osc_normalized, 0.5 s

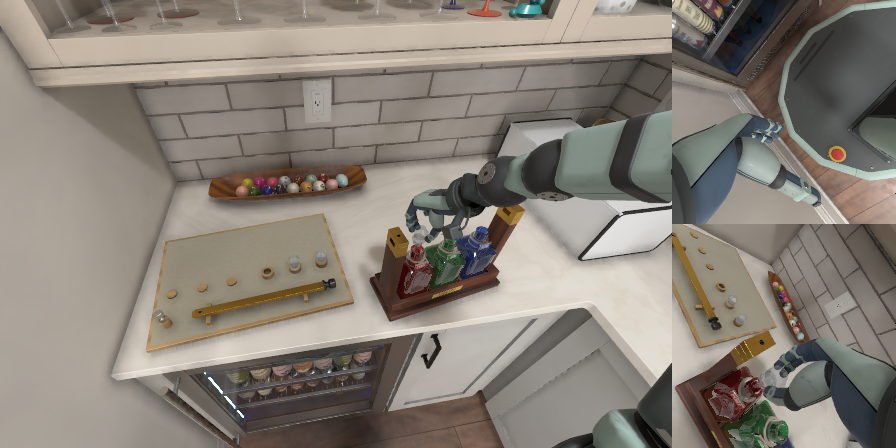R 477 -290 1136, 0 0 -100, 95 32 0, 23, tips 12 21 104, 20 57 105, 5 55 105, -8 36 47. L 27 189 481, -61 0 -79, -79 0 61, 81, tips 13 10 103, 18 -89 104, 3 -89 105, -11 -90 102. Base. Head -15 45. Camera 131 -22 1563, 68 -19 -71, -26 -96 0

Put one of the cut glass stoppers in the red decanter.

[-0.007, -0.017, -0.140, 0.042, 0.015, -0.014, 0.81, 0.000, 0.000, 0.000, 0.000, 0.000, 0.000, 0.000, 0.000, 0.000, 0.000, 0.000, 0.000, 0.000, 0.000, 0.000, 0.000, 0.000, 0.000, -1.00, 0.000, 0.000, 0.000, 0.000, 0.000, 0.000, 0.000, 0.000, 0.000, 0.000, 0.000, 0.000, 0.000, 0.000, 0.000, 0.000, 0.000]
